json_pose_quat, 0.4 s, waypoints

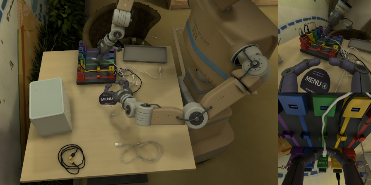R 571 -243 71, 53 -15 -83, 27 96 0, 4, tips 0 -10 145, 0 10 146. L 535 -31 104, 16 -94 -31, -99 -17 0, 18, tips 0 17 130, 0 -17 131. Base. Camera 685 730 1124, -20 -53 -82, -94 34 1
{"right": {"position": [0.571, -0.243, 0.071], "rotation": [0.288, 0.131, 0.948, -0.041], "gripper": 0.004, "thumb": [0.000, -0.010, 0.145], "index": [0.000, 0.010, 0.146]}, "left": {"position": [0.535, -0.031, 0.104], "rotation": [0.379, 0.619, -0.522, 0.447], "gripper": 0.018, "thumb": [0.000, 0.017, 0.130], "index": [0.000, -0.017, 0.131]}, "base": [0.000, 0.000, 0.000]}

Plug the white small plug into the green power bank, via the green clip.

{"right": {"position": [0.574, -0.243, 0.068], "rotation": [0.289, 0.130, 0.948, -0.040], "gripper": 0.000, "thumb": [0.000, 0.026, 0.119], "index": [0.000, -0.039, 0.102]}, "left": {"rotation": [0.380, 0.618, -0.522, 0.448], "index": [0.000, -0.018, 0.131]}}
